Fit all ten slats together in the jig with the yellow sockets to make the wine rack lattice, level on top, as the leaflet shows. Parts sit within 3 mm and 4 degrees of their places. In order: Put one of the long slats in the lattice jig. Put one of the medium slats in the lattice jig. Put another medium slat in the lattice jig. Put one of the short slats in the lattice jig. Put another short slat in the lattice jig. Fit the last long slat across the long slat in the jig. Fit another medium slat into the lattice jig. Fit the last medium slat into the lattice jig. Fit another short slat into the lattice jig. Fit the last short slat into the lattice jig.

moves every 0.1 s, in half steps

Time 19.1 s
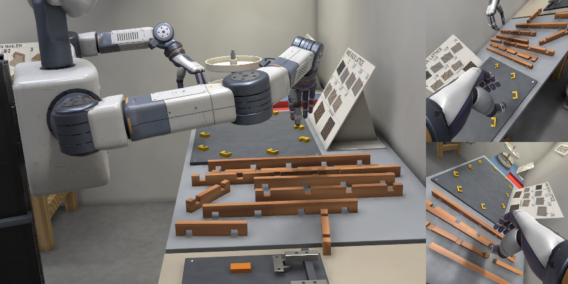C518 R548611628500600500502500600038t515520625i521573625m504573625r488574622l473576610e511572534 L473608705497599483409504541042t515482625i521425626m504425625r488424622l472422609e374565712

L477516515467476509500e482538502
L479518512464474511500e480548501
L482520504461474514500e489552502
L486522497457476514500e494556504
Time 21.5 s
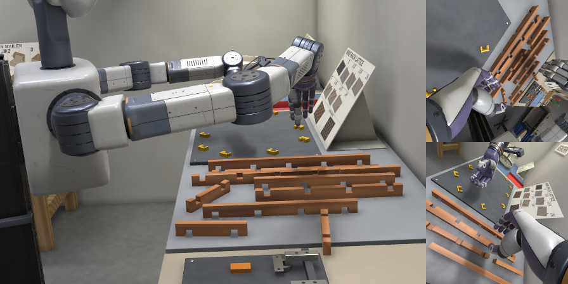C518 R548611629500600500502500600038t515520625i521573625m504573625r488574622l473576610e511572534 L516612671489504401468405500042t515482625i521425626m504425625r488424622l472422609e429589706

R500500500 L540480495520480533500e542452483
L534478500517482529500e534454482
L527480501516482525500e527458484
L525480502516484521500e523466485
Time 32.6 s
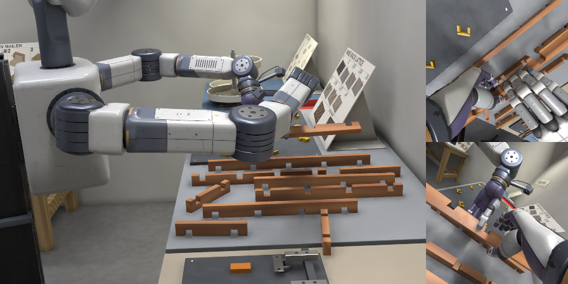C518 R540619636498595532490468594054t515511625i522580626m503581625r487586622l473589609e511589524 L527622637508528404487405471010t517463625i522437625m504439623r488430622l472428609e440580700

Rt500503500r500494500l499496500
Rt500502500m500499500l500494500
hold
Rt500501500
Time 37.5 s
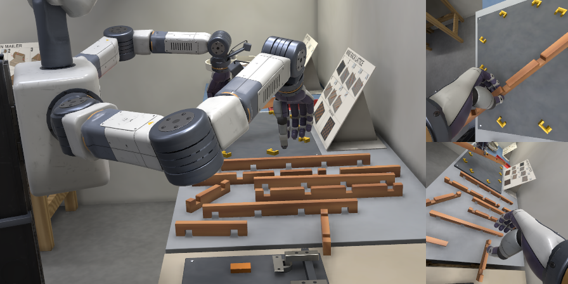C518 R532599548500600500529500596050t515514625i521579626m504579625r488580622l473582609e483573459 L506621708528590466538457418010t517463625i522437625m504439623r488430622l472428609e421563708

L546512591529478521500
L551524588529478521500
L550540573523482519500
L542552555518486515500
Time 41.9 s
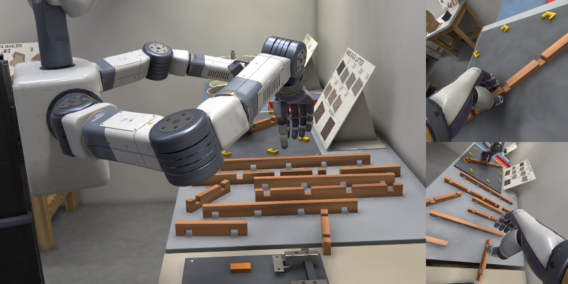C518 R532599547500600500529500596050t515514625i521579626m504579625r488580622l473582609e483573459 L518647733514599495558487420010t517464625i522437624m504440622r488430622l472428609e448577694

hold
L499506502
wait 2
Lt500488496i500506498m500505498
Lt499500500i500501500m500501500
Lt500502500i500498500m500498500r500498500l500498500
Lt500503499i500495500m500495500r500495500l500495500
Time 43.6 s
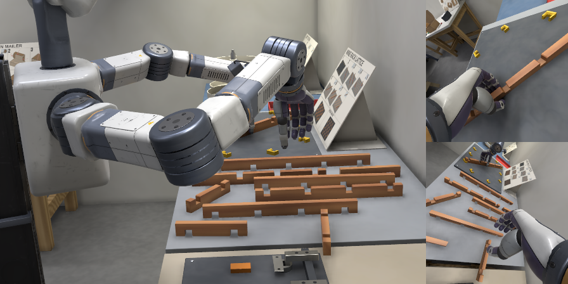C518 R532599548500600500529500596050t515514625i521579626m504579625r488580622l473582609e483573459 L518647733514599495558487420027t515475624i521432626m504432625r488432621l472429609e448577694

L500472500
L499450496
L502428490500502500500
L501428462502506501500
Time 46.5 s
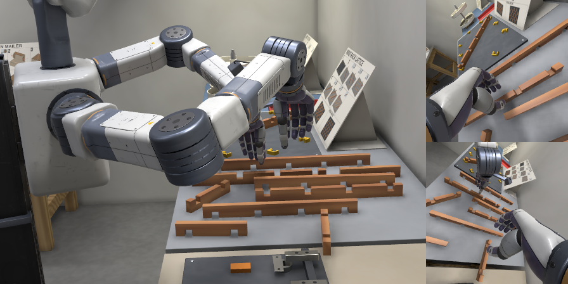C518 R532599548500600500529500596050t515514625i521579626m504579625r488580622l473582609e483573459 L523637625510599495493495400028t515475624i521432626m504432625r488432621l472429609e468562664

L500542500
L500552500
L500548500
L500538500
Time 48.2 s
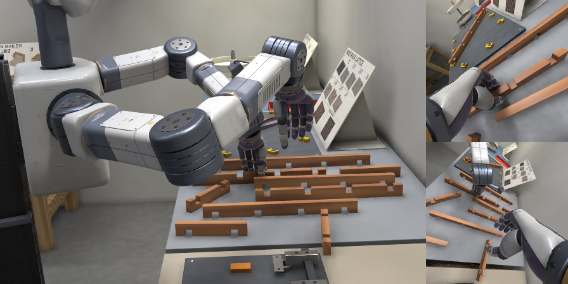C518 R532599548500600500529500596050t515514625i521579626m504579625r488580622l473582609e483573459 L523649625510599495493495400010t516464625i522438625m504439624r488432621l472429609e470570663

hold
L500482500e498484499
L499460502e495470502
L501434503e489456507
L500422511500498500500
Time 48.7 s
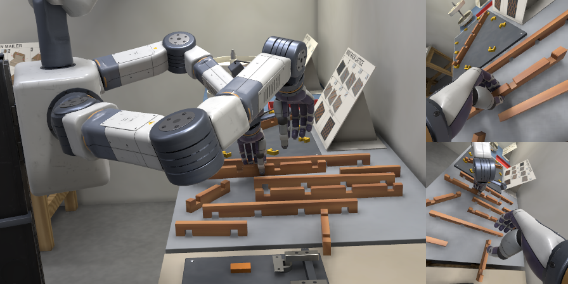C518 R532599548500600500529500596050t515514625i521579626m504579625r488580622l473582609e483573459 L523643625510599494493495400010t516464625i522438625m504439624r488432621l472429609e469565663

L506422547500488500500
L511438587498478499500
L514460620496470501500
L515480629496468501500e464494557
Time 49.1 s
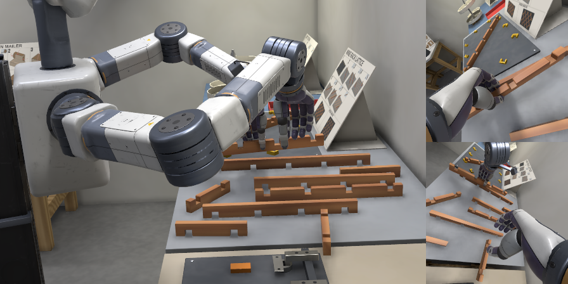C518 R532599547500600500529500596050t515514625i521579626m504579625r488580622l473582609e483573459 L525630640511599494506494400010t516464625i522438625m504439624r488432621l472429609e463560672

L517492631498468499500e470500549
L517496629498468499500e472506543
L515498629498468499500e476514538
L515500631499468497500e480514531
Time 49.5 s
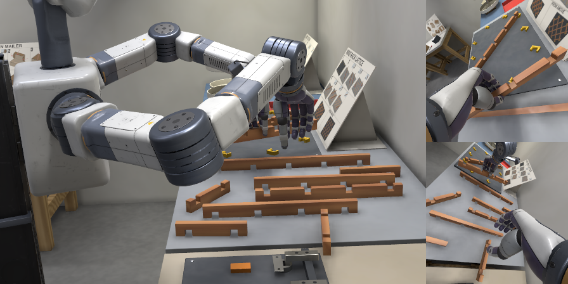C518 R532599547500600500529500596050t515514625i521579626m504579625r488580622l473582609e483573459 L528629666512599495529491405010t516464625i522438625m504439624r488432621l472429609e457561681

L517500631499466497500e486516522
L517502631497466497500e493518514
L517504629497468497500
L515508624499470497500
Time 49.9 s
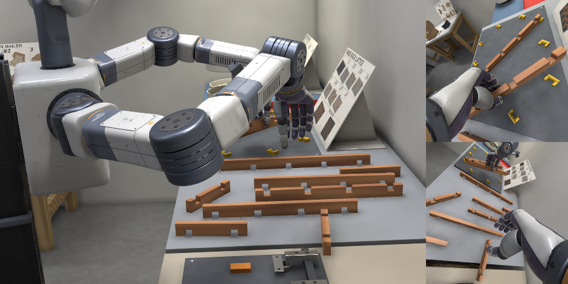C518 R532599548500600500529500596050t515514625i521579626m504579625r488580622l473582609e483573459 L531629693515599496550489414010t516464625i522438625m504439624r488432621l472429609e456565684

L513518607501472498500
L510528584501478498500
L508538548501488498500
L504544518
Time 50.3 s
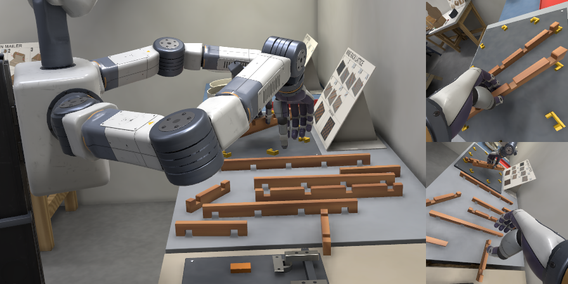C518 R532599548500600500529500596050t515514625i521579626m504579625r488580622l473582609e483573459 L533634711516599497562488423010t516464625i522438625m504439624r488432621l472429609e459573682

L502534501
L501518498
L501506498
hold
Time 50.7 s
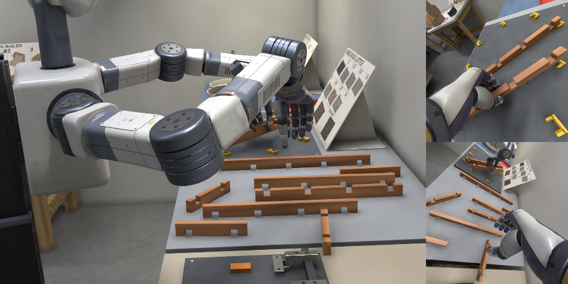C518 R532599548500600500529500596050t515514625i521579626m504579625r488580622l473582609e483573459 L533639711517599498562488423010t516464625i522438625m504439624r488432621l472429609e460575681

hold
hold
L501502498501498503500
L501506496502498505500
L502510494502498507500
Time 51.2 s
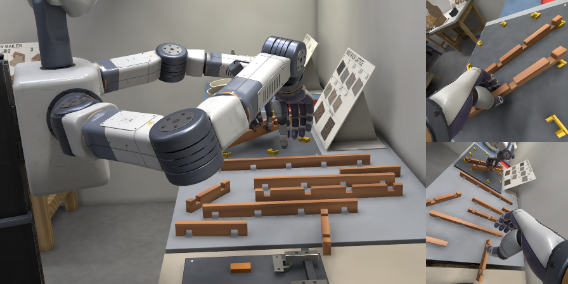C518 R532599548500600500529500596050t515514625i521579626m504579625r488580622l473582609e483573459 L533640711515599498563489423010t516464625i522438625m504439624r488432621l472429609e461576680

L501510496
L501510498
L499508502
L499508502
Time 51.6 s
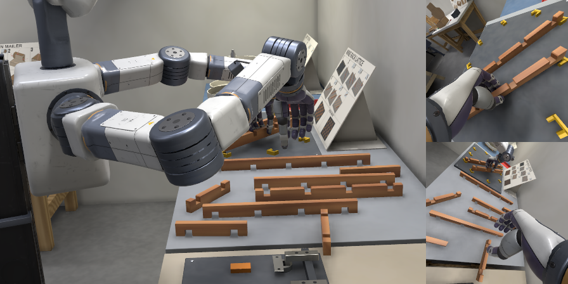C518 R532599548500600500529500596050t515514625i521579626m504579625r488580622l473582609e483573459 L533642711513599499564491423010t516464625i522438625m504439624r488432621l472429609e463578678

L500510500
L501510498
L500510500
L500510500
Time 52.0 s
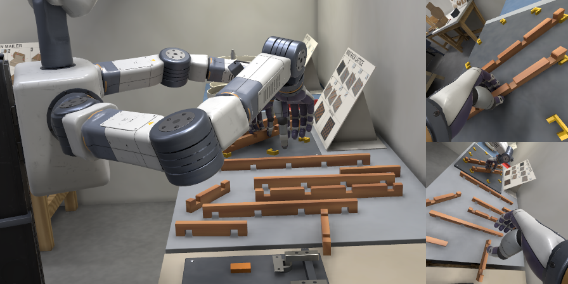C518 R532599548500600500529500596050t515514625i521579626m504579625r488580622l473582609e483573459 L533644711513599499564491423010t516464625i522438625m504439624r488432621l472429609e463579677

L500510500
L500508500
L500508500
L500508500
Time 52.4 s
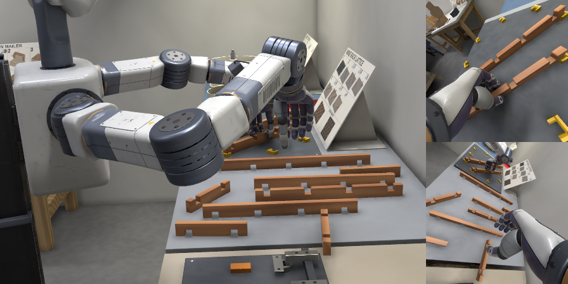C518 R532599548500600500529500596050t515514625i521579626m504579625r488580622l473582609e483573459 L533646711513599499564491423010t516464625i522438625m504439624r488432621l472429609e463581677

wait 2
Lt501488496i499506498m500506497
Lt499500500i500501500m500501500
Lt500502500i500498500m500498500r500498500l500498500
Lt500504500i500496500m500496500r500495500l500495500
Lt500510499i500492500m500492500r500493500l500494500
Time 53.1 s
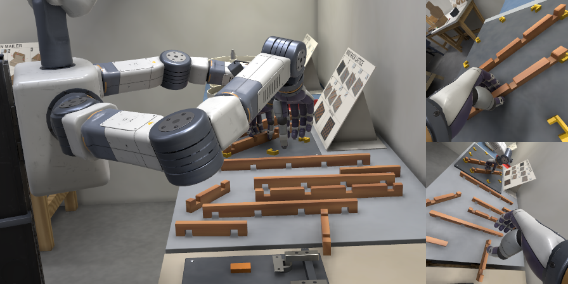C518 R532599548500600500529500596050t515514625i521579626m504579625r488580622l473582609e483573459 L533647711513599499564491423016t516467625i522436625m504437624r488430622l472427609e463581677

L500496500t499509499m500493501r500498500l500498500
L500480500t499505499i499499500m500498501r500504500l500504500e499482504
L500462500r500506500l500506500e495470502
L500440500t500499500
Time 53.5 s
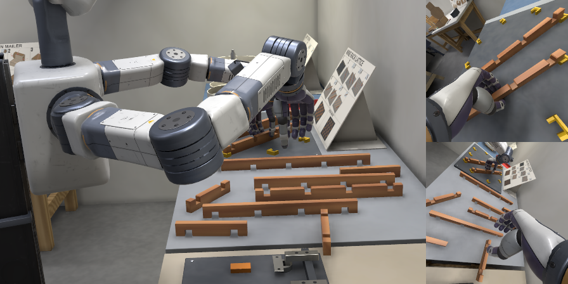C518 R532599548500600500529500596050t515514625i521579626m504579625r488580622l473582609e483573459 L533643711513599499564491423028t515475624i521432625m504432625r488430622l472428609e463578677

L498424499
L496416494
L489422490
L480446480
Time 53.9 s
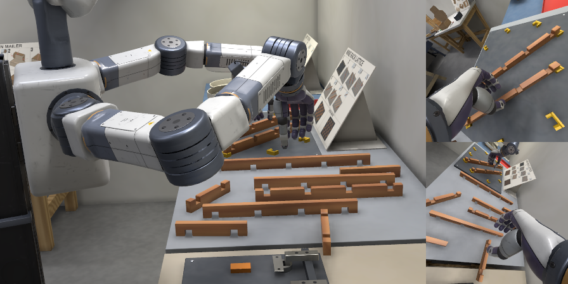C518 R532599548500600500529500596050t515514625i521579626m504579625r488580622l473582609e483573459 L533629710513599499564491423027t515474624i521432625m504432625r488432622l472430609e460569680

L473474475
L478492479
L488498487
L496500494500500500500
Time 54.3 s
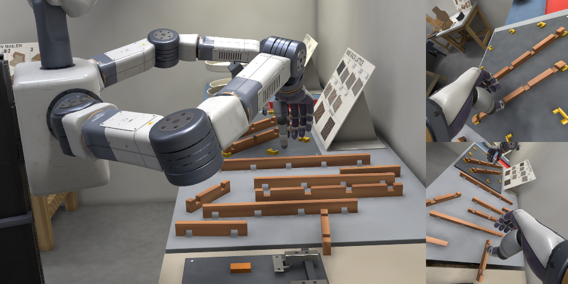C518 R532599548500600500529500596050t515514625i521579626m504579625r488580622l473582609e483573459 L528624706513599499564491423027t515474624i521432625m504432625r488432622l472430609e456565685

hold
hold
hold
B500500497
B500500488
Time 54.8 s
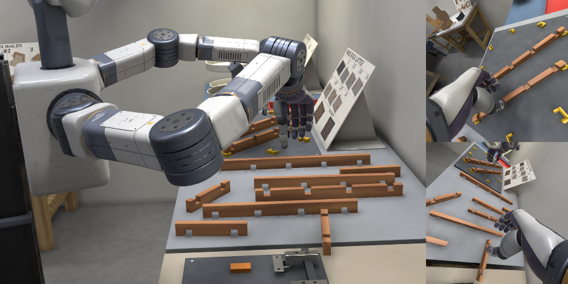C518 R532599547500600500529500596050t515514625i521579626m504579625r488580622l473582609e483573459 L528624705513599499563491423027t515474624i521432625m504432625r488432622l472430609e456565685

B500500475
B500501462
B500501450
B500501440
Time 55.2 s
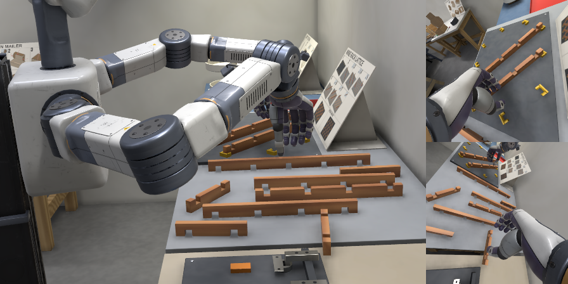C518 R529599533500600500539500592050t515514625i521579626m504579625r488580622l473582609e470573450 L542624690513599498555491417027t515474624i521432625m504432625r488432622l472430609e468565677

B500501433
B501501427
B501501425
B500501425
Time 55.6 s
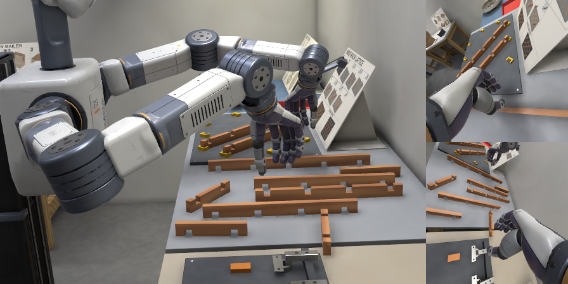C518 R518599505500600500558500582050t515514625i521579626m504579625r488580622l473582609e443573437 L564624656512599495536491407027t515474624i521432625m504432625r488432622l472430609e489565659

B499501427
B500501430
B500500436
B500500446
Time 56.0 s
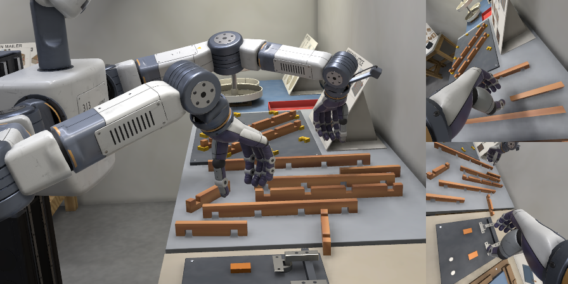C518 R501599481500600500573500568050t515514625i521579626m504579625r488580622l473582609e413573430 L577624619511599493516491402027t515474624i521432625m504432625r488432622l472430609e505565638

B500500457
B500500469
B500500482
hold
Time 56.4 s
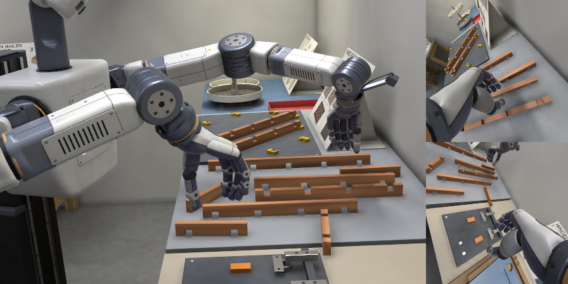C518 R491599470500600500580500560050t515514625i521579626m504579625r488580622l473582609e399573429 L581624600510599492506491401027t515474624i521432625m504432625r488432622l472430609e511565626

hold
hold
hold
hold
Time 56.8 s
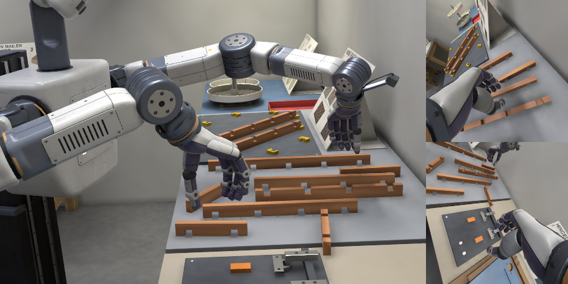C518 R491599471500600500580500560050t515514625i521579626m504579625r488580622l473582609e399573429 L581624600510599491506491401027t515474624i521432625m504432625r488432622l472430609e511565627

L484500490502504501500
L468500482503508499500
L451502472504512499500
L440506466504514499500
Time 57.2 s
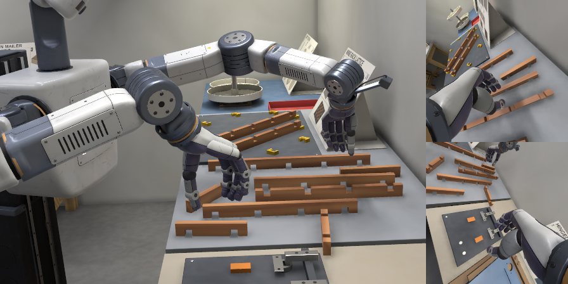C518 R491599471500600500580500560050t515514625i521579626m504579625r488580622l473582609e399573429 L576624597510599493501493400027t515474624i521432625m504432625r488432622l472430609e510564630

L441524462504514501500
L449542469504512501500
L469552480e503514499
L484548490500504500500
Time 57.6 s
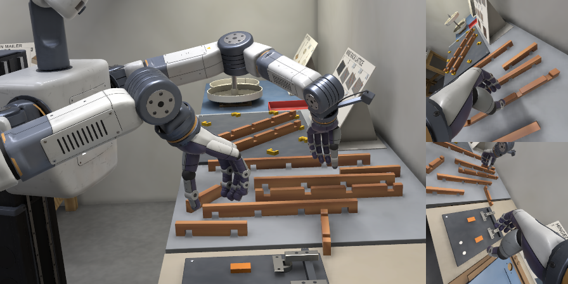C518 R491599471500600500580500560050t515514625i521579626m504579625r488580622l473582609e399573429 L566631591510599495493495400027t515474624i521432625m504432625r488432622l472430609e510565632

L495532496500502500500
L498518499
hold
hold
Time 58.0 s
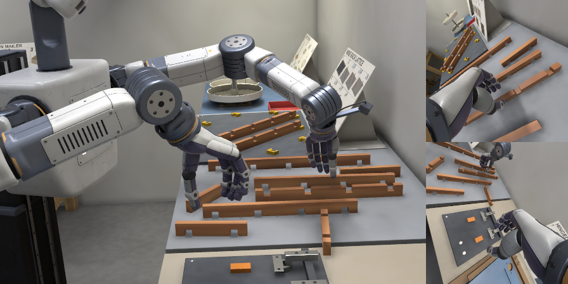C518 R491599471500600500580500560050t515514625i521579626m504579625r488580622l473582609e399573429 L565636590510599495492495400027t515474624i521432625m504432625r488432622l472430609e510567631

hold
L500512500
L499526502
L499544502
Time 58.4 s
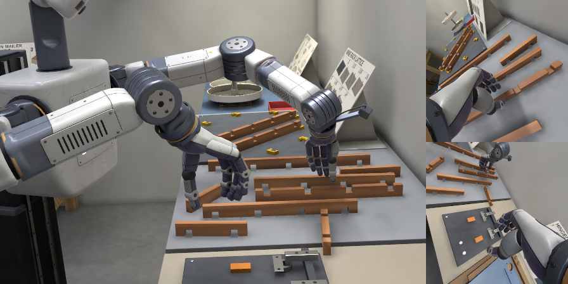C518 R491599471500600500580500560050t515514625i521579626m504579625r488580622l473582609e399573429 L565639590510599495492495400027t515474624i521432625m504432625r488432622l472430609e511568631

L501554503
L500552500
L500540500
L500524500
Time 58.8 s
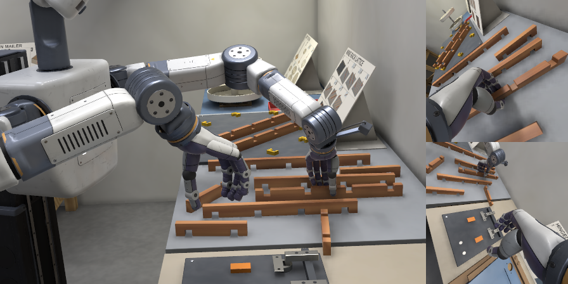C518 R491599471500600500580500560050t515514625i521579626m504579625r488580622l473582609e399573429 L565648591510599495492495400027t515474624i521432625m504432625r488432622l472430609e511573630

L500512500e499498497
hold
hold
L500500500
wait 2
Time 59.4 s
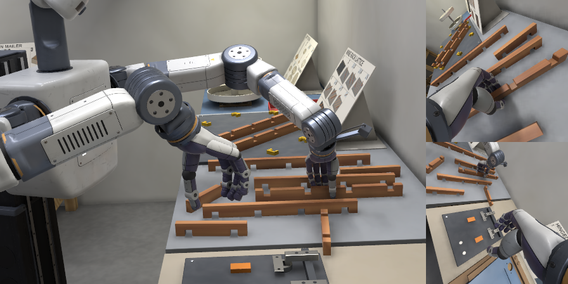C518 R491599471500600500580500560050t515514625i521579626m504579625r488580622l473582609e399573429 L565649591510599495492495400027t515474624i521432625m504432625r488432622l472430609e511573630

hold
Lt500493500i500505500m500506500
Lt501484498i501511497m500511496
Lt502483497i501511496m500511495
Lt503482496i500511496m500511495
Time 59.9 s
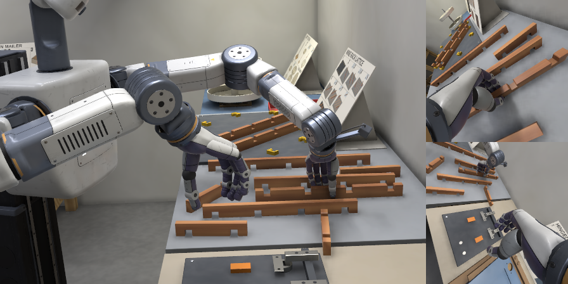C518 R491599471500600500580500560050t515514625i521579626m504579625r488580622l473582609e399573429 L565650591510599495492495400012t516466624i522439623m504440623r488432622l472430609e511573630

Lt502480495i499511496m500510495
Lt502477492m500510494
Lt501476492i499510496m501510495
Lm501510495
hold
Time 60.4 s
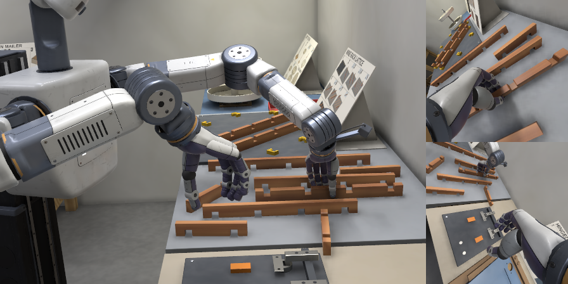C518 R491599471500600500580500560050t515514625i521579626m504579625r488580622l473582609e399573429 L565649591510599495492495400010t516466625i522440623m504441622r488432622l472430609e511573630

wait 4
L501502503
hold
hold
L500502500
hold
L500492500
L500474500
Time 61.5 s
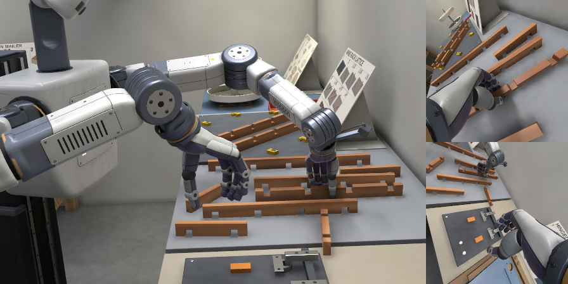C518 R491599471500600500580500560050t515514625i521579626m504579625r488580622l473582609e399573429 L565649591510599495492495400010t516466625i522440623m504441622r488432622l472430609e511573630

L499448502
L497424503
L482420526500496500500
L458430564500490500500e479458575
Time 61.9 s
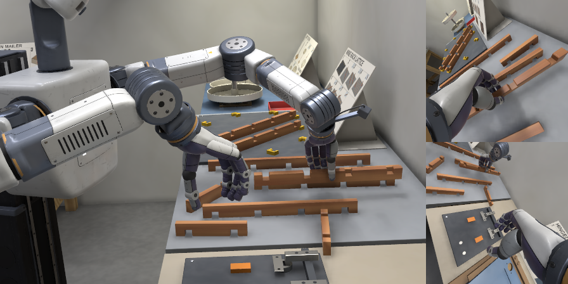C518 R491599470500600500580500560050t515514625i521579626m504579625r488580622l473582609e399573429 L564636592510599495493495400010t516466625i522440623m504441622r488432622l472430609e510567634

L440452597498486499500e468464607
L430470613497484501500e457478620
L428486619499484502500e448492622
L431494620499484502500e441502617
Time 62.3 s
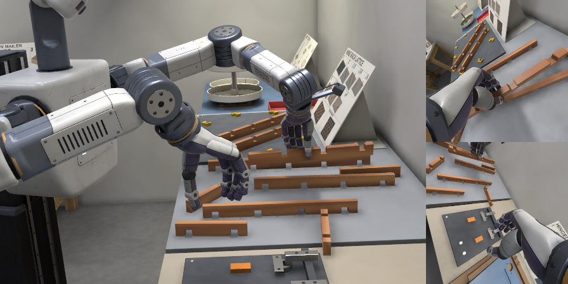C518 R491599471500600500580500560050t515514625i521579626m504579625r488580622l473582609e399573429 L552629611511599494502494400010t516466625i522440623m504441622r488432622l472430609e502562657

L434498619499484502500
L437500622499484502500
L441500623500484500500
L443500624500484500500
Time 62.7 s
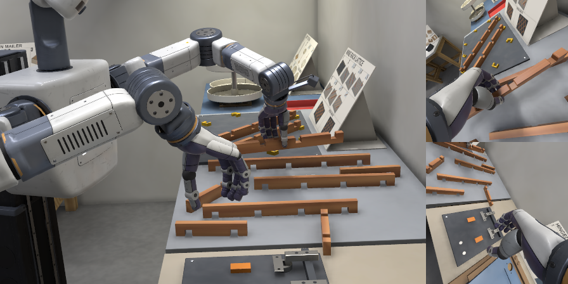C518 R491599471500600500580500560050t515514625i521579626m504579625r488580622l473582609e399573429 L538629638512599495514493401010t516466625i522440623m504441622r488432622l472430609e487566679

L445500625500484500500
L448500626498484499500
L458500610500486500500
L472502579499490502500
